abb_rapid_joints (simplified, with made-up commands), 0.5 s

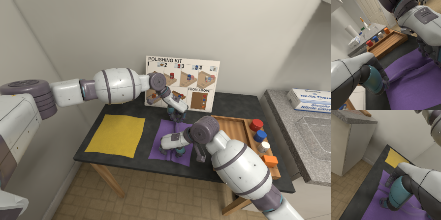R joints 36 24 -47 114 55 -77 -35, 470 75 21, 6 1 -100, -2 100 1, 25, tips 21 26 153, 22 88 154, 9 54 92. L joints 77 42 -84 91 101 -53 -51, 654 83 53, -1 -1 -100, -3 100 -1, 0, tips 22 -49 151, 25 -66 153, 9 -56 78. Torso joints 546. Base. Head 14 47. Camera 134 19 685, 67 16 -73, 24 -97 0
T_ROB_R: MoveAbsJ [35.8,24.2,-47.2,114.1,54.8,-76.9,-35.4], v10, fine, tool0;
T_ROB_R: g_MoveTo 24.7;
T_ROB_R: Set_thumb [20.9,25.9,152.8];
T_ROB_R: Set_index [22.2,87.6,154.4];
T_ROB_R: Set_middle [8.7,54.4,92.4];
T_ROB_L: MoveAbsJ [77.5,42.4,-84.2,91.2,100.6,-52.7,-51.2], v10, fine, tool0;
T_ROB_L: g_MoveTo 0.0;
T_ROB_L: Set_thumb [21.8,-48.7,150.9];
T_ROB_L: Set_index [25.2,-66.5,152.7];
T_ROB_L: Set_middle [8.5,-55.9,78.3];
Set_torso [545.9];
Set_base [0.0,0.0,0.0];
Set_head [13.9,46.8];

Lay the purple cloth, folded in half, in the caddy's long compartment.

T_ROB_R: MoveAbsJ [36.1,23.8,-47.1,112.6,56.3,-77.4,-35.4], v20, fine, tool0;
T_ROB_R: g_MoveTo 0.0;
T_ROB_R: Set_thumb [22.4,45.0,150.2];
T_ROB_R: Set_index [24.2,70.7,151.7];
T_ROB_R: Set_middle [8.7,53.6,84.1];
T_ROB_L: MoveAbsJ [77.6,42.4,-84.1,91.1,100.7,-52.8,-51.3], v10, fine, tool0;
T_ROB_L: g_MoveTo 0.6;
T_ROB_L: Set_thumb [23.0,-57.3,148.0];
T_ROB_L: Set_index [26.5,-58.4,149.7];
T_ROB_L: Set_middle [8.5,-56.0,78.3];
